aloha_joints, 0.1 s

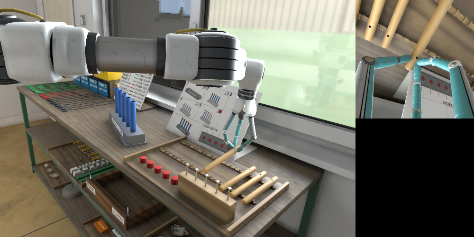R joints 95 81 -103 78 96 -73 -56, 498 -690 91, 11 5 -99, 61 78 11, 10, tips 0 -15 197, 3 9 196, -4 9 196. Torso joints 348. Base. Camera -391 -597 509, 93 13 -34, 16 -99 4
[1.656, 1.417, -1.805, 1.357, 1.674, -1.279, -0.980, 0.06, 0.000, -0.015, 0.197, 0.003, 0.009, 0.196, -0.004, 0.009, 0.196, 0.348, 0.000, 0.000, 0.000]

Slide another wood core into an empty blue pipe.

[1.703, 1.451, -1.765, 1.598, 1.517, -1.296, -0.735, 0.19, 0.000, 0.014, 0.186, -0.023, -0.015, 0.178, 0.023, -0.014, 0.179, 0.348, 0.000, 0.000, 0.000]
